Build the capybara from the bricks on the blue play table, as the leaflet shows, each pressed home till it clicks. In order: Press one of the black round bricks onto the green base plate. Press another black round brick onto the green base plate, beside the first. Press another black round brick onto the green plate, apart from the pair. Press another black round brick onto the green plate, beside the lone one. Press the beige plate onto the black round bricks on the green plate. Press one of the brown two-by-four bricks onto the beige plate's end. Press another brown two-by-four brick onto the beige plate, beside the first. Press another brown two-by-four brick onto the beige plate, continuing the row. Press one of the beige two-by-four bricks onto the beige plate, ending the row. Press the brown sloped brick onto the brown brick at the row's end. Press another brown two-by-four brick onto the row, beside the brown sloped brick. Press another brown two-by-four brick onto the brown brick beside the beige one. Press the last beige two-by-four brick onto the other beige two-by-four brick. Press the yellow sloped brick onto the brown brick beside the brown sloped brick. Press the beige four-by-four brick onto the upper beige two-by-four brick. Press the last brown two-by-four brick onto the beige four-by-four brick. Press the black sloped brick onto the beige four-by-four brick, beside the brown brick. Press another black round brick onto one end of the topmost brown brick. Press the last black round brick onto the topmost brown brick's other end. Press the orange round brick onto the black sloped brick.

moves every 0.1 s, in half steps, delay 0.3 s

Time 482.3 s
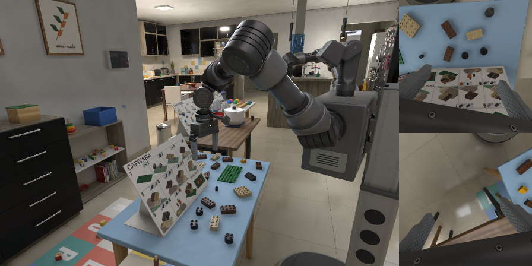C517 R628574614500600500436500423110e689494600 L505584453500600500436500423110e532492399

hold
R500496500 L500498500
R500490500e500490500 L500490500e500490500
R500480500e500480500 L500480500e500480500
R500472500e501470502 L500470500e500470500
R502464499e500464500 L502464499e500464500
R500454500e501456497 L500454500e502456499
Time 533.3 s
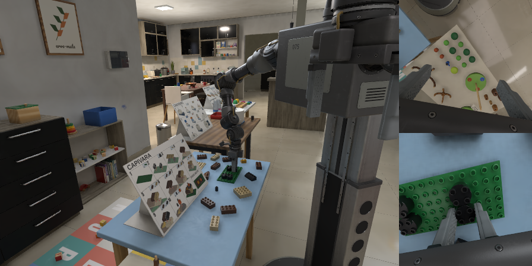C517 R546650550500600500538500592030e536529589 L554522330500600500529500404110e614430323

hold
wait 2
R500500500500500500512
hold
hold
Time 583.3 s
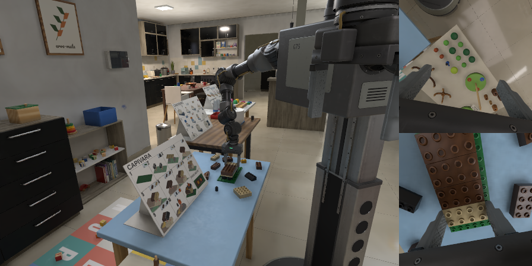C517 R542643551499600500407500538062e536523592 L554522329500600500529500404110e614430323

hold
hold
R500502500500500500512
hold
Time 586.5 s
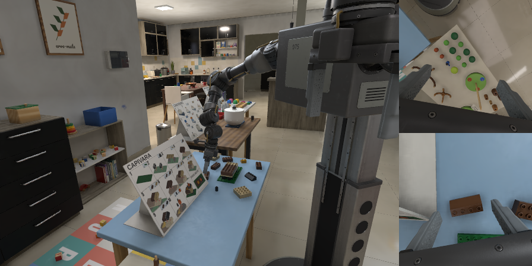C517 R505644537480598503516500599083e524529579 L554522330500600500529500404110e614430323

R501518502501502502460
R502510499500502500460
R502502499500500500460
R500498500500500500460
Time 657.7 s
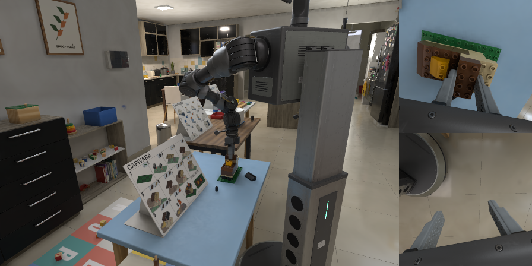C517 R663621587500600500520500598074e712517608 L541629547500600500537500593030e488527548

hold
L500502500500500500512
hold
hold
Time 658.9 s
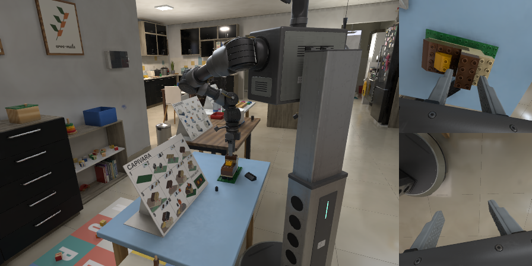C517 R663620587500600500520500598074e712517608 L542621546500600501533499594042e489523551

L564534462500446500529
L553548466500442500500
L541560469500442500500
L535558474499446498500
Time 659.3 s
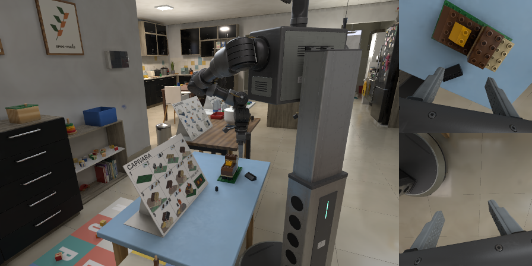C517 R663620587500600500520500598074e712517608 L556624538500600500502500600084e502530555

L530544478499452498500
L523534483500464500500
L515530489500480500500
L507524495502490499500
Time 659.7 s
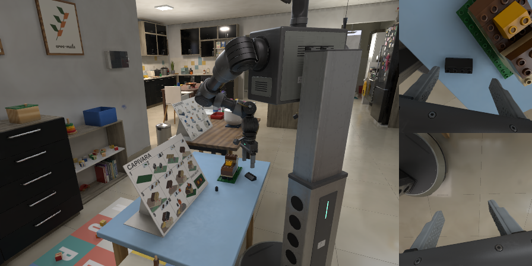C517 R663620587500600500520500598074e712516608 L563635533500600500463500593084e509544551

hold
L497502499500500500500
hold
hold
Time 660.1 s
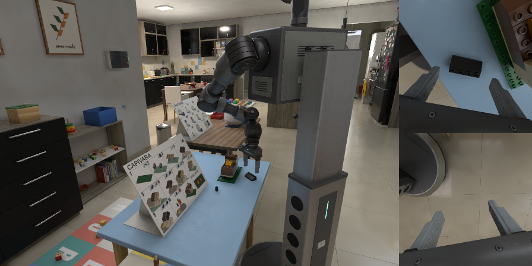C517 R663620587500600500520500598074e712517608 L565640531500600500454500589084e510548548

L500522500
L500542500
L497546499e489538465
L497540499
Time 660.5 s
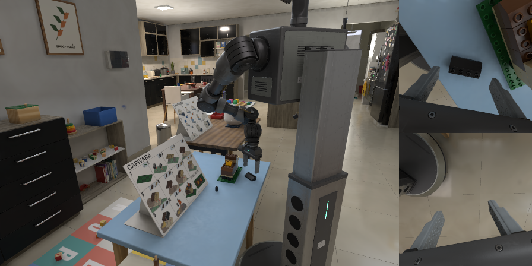C517 R663620587500600500520500598074e712516608 L565642531500600500454500589084e510549547

L497530499
L500518500500500500460
L502508499500500500460
L502502499500500500460
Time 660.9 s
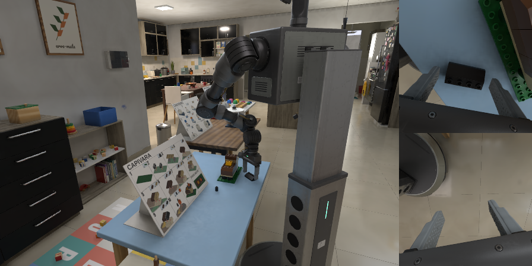C517 R663620587500600500520500598074e712517608 L565650531500600500454500589084e509555542

L500500500500500500460
L497500499500500500490
L498500501500500500490
L500494500500500500490
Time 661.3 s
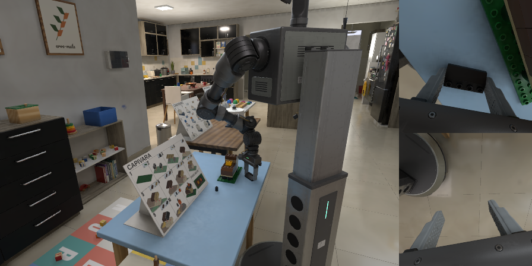C517 R663620587500600500520500598074e712517608 L565651531500600500454500589062e509556541

L500470500
L500444500500504500500
L494422507500526500500
L489412516500550500500
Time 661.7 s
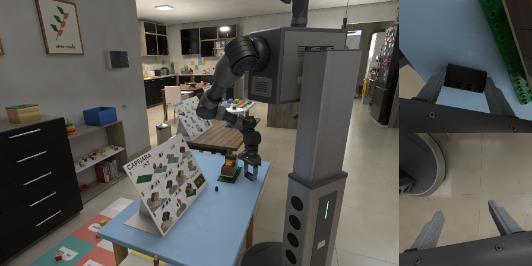C517 R663620587500600500520500598074e712517608 L565650531500600500454500589062e509556541

L487416521500564500500e501424554
L485426522499568503500
L485436522499570503500e505420548
L485446522500568500500e502420540
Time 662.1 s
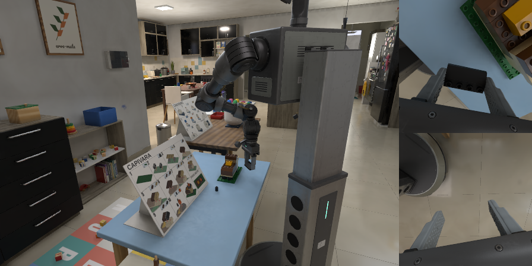C517 R663620587500600500520500598074e712517608 L563632534501600500483500598062e508543551

L485460522500568500500e494436527
L485474522498568501500e488458512
L483486522500568500500
L482496523500566500500e475490493
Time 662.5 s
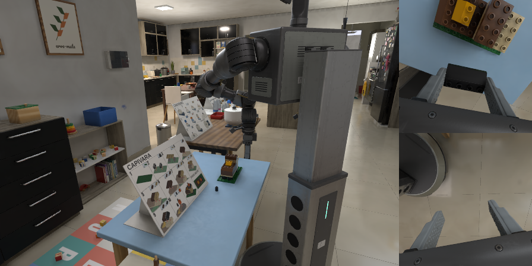C517 R663620587500600500520500598074e712517608 L560620538500600500533500594062e508527559

L480496524500568500500
L479494522500568500500
L476494526500568500500
L474498524500568500500
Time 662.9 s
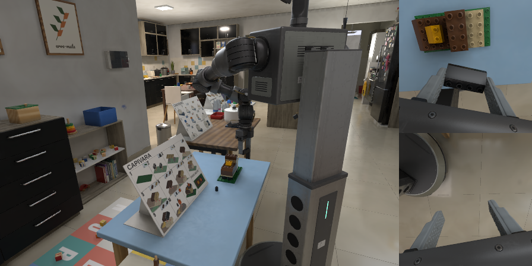C517 R663620587500600500520500598074e712517608 L556618543500600500574500567062e503523559

L474502524500568500500
L472504525502570499500
L470500526500568500500
L471498523500566500500e481474497
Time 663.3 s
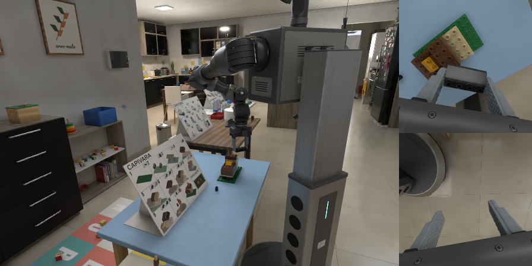C517 R663620587500600500520500598074e712517608 L551618549500600500597500523062e498519558

L475500522500558500500
L481504517500546500500
L489516509500528500500
L494528502500512500500
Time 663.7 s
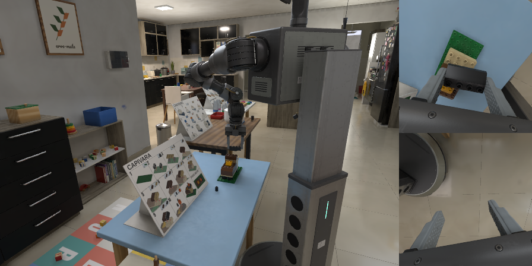C517 R663620587500600500520500598074e712517608 L545618554500600500597500476062e494515557

L497522499500504500500
hold
hold
hold
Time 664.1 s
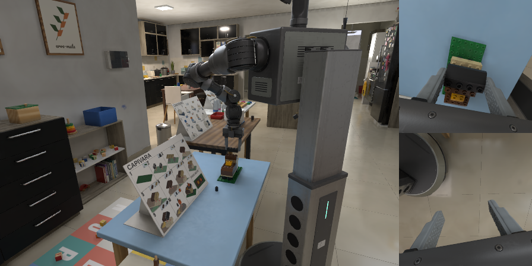C517 R663620587500600500520500598074e712517608 L544622555500600500593500463062e493517556

hold
L500512500
L499524498
L498526496
L498520496e494526487
L498516496e492524486
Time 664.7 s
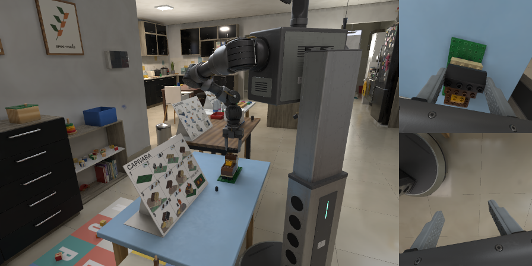C517 R663620587500600500520500598074e712517608 L544624555500600500593500463062e494519555

L499512498e494522487
L500512500e499518492
L501514502
L501516502
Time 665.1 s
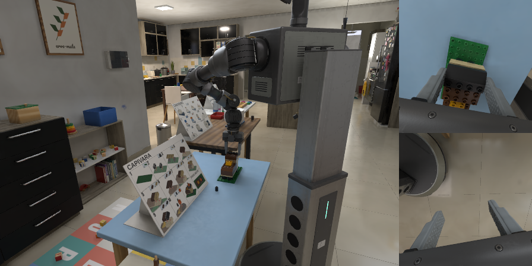C517 R663620587500600500520500598074e712517608 L544628555500600500593500463062e493524553

L501520502
L500524500
L500522500
hold
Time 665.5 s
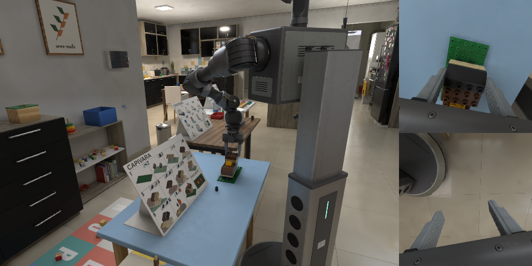C517 R663620587500600500520500598074e712517608 L544628555500600500593500463062e493525552

L500520500
L500512500
L500504500
L500502500
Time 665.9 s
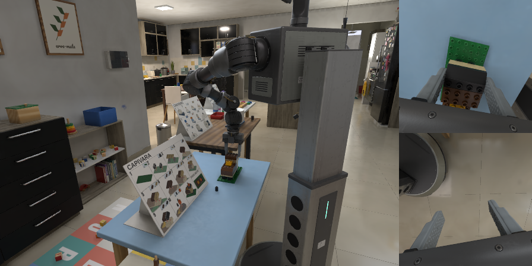C517 R663620586500600500520500598074e712517608 L544629555500600500593500463062e492525552

hold
hold
L500502500500500500512
hold
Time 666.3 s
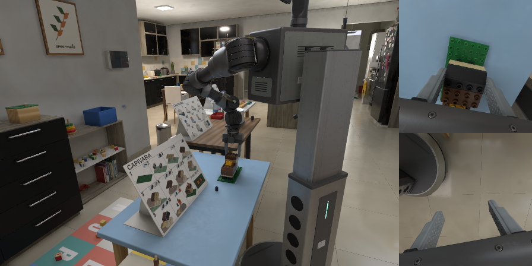C517 R663620587500600500520500598074e712517608 L544629555500600500593500463062e492526552

hold
hold
L500486500
L500464500
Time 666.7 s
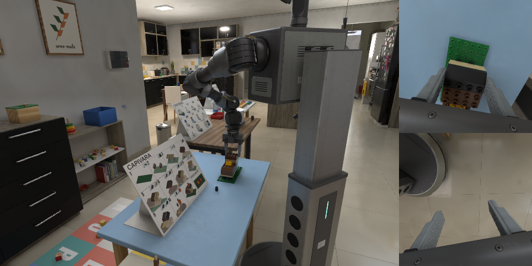C517 R663620587500600500520500598074e712517608 L544629555500600500593500463074e492526552

L485454500500498500500
L462462499500494500500
L432478499500492500461
L408492498500488500500
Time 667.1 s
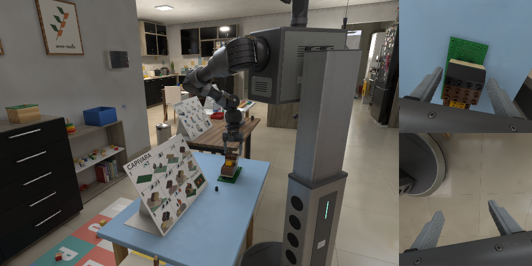C517 R663620587500600500520500598074e712517608 L544624555500600500593500463074e491521553

L393504498500486500500
L389510500500484500500e426480434
L391512499500486500500
L391514499500486500500
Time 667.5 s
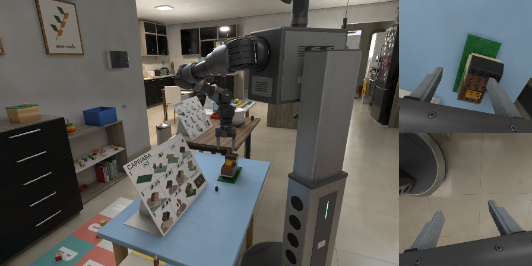C517 R663620587500600500520500598074e712517608 L531620555500600500595500469070e480517546

L391516499500486500500e444506422
L391516499500486500500e452508425
L388516498500484500500
L389514495500484500500
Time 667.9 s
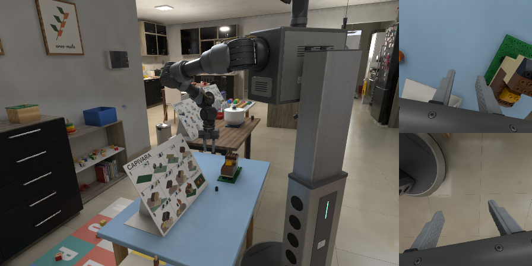C517 R663620587500600500520500598074e712517608 L505623555500600500598500480035e463514528

L392516488500484500500
L395516478501484502500
L400516465501484502500
L407518451500484500500
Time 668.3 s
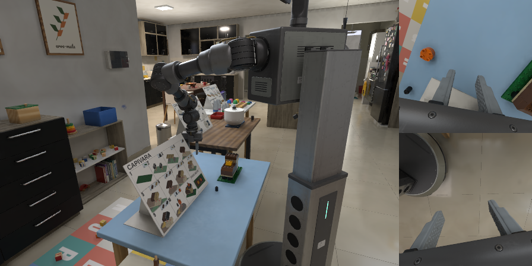C517 R663620587500600500520500598074e712517608 L481626554501600500600499492035e456515516

L417520438500484500500e480512428
L426522425501484502500e482514427
L440528417501486502500
L454530419500486500500
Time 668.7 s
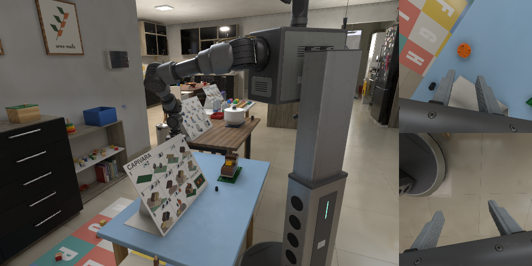C517 R663620587500600500520500598074e712517608 L460630546500600500600500504035e452516503

L470530437500488500500
L483530460
L493524479500498500500
hold
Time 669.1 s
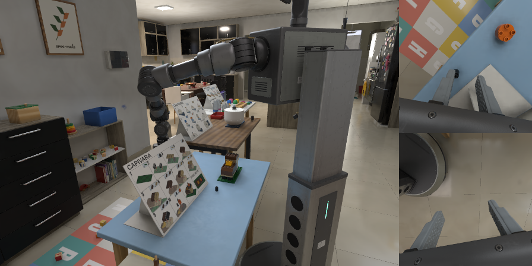C517 R663620587500600500520500598074e712517608 L448636530500600500599500514035e449518491

hold
hold
hold
L500522500
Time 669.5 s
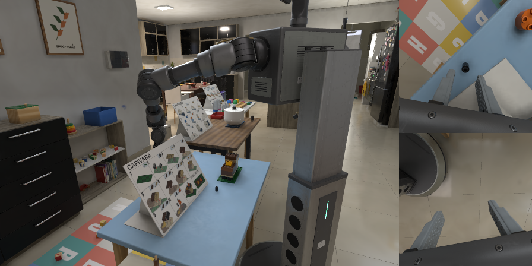C517 R663620587500600500520500598074e712517608 L447640526500600499599500516035e450520490

L500542500503498501500
L500548500
L501540502
L500528500500500500500
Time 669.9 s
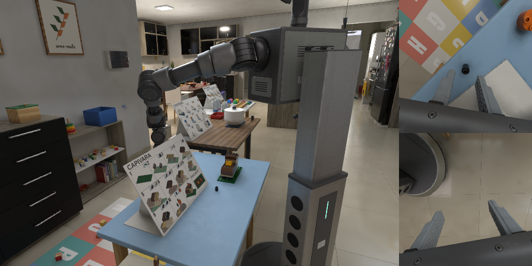C517 R663620587500600500520500598074e712517608 L447644526500600500599500517035e451523491

L502518499
L500508500
hold
hold
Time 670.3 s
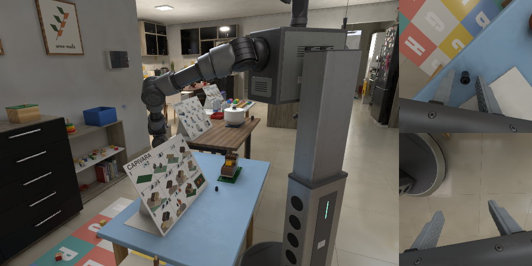C517 R663620587500600500520500598074e712517608 L447651526500600500599500517035e453528493

L500500500500500500465
hold
hold
hold
hold
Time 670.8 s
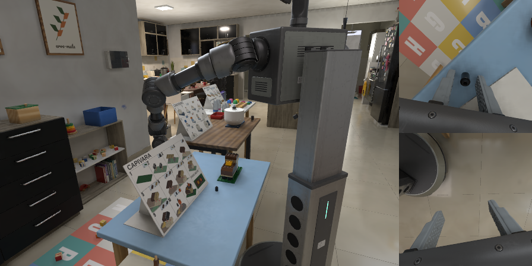C517 R663620587500600500520500598074e712517608 L447651526500600500599500517026e453529493

hold
L499486498
L499462498
L504444509
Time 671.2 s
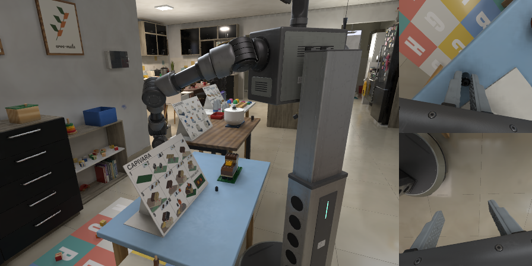C517 R663620587500600500520500598074e712517608 L447651526500600500599500517014e453529493

L513438525
L523436544
L534434564497502499500
L544436577e502466549
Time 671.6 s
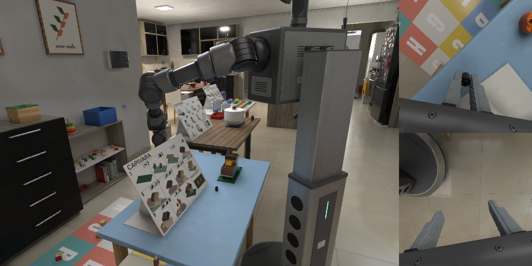C517 R663620587500600500520500598074e712517608 L448641528500600501599500517014e450522491

L554446579500502500500e506470560
L565464574500502500500e513486560
L579484566e521506563
L593498549e524514561
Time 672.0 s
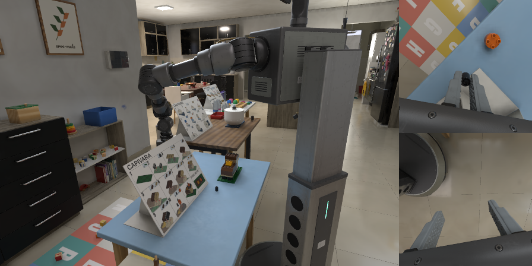C517 R663620587500600500520500598074e712517608 L455629541500600500599500516014e450516497

L603504532
L606498513
L608484499
L609476490
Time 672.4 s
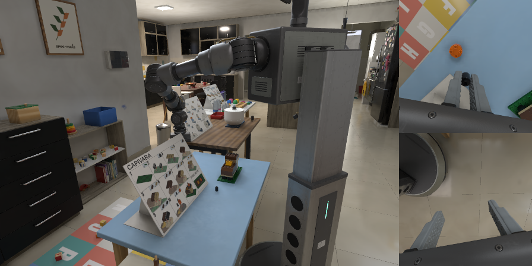C517 R663620587500600500520500598074e712517608 L476626554500600500599500515014e455517512

L607476486
L607480486
L610484487e540512561
L608484488e550512570
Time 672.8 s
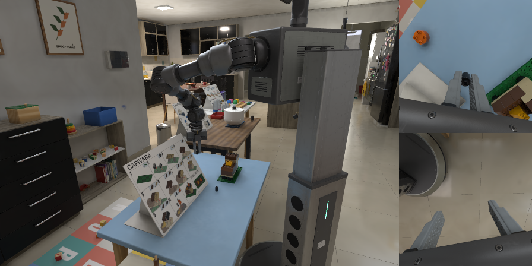C517 R663620587500600500520500598074e712517608 L499622552500600501599500515014e459519520

L606480487e558510573
L595482487
L580486489
L556500493
